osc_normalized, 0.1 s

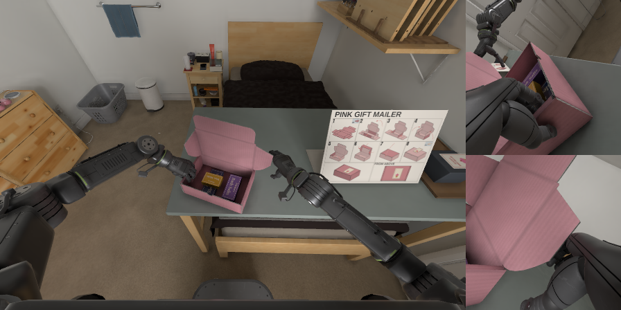R 515 -138 914, 46 28 -84, 80 29 53, 58, tips 13 4 105, 18 75 105, 4 74 105, -11 75 102, -23 76 91. L 502 178 851, 14 -15 -98, 30 95 -11, 4, tips 13 -28 104, 21 -44 105, 4 -45 105, -10 -47 102, -22 -48 92. Base. Head 0 50. Camera 131 1 1441, 64 0 -77, 0 -100 0

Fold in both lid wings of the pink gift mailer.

[0.028, -0.046, -0.002, -0.001, 0.000, -0.006, -0.43, 0.000, 0.000, 0.000, 0.000, 0.000, 0.000, 0.000, 0.000, 0.000, 0.000, 0.000, 0.000, 0.000, 0.000, 0.000, -0.008, -0.036, 0.001, 0.001, -0.001, 0.043, 1.00, 0.000, 0.000, 0.000, 0.000, 0.000, 0.000, 0.000, 0.000, 0.000, 0.000, 0.000, 0.000, 0.000, 0.000, 0.000, 0.000, 0.000, 0.000, 0.000, 0.000]
